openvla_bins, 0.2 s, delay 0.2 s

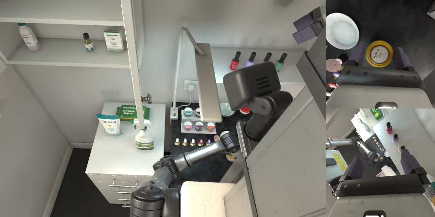R 455 -260 684, -63 30 72, 43 -63 64, 94. L 387 228 1090, 43 41 80, 35 74 -57, 71. Camera 1059, 1 -61 -79

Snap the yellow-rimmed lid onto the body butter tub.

128 128 128 128 128 128 255 128 128 128 128 128 128 235
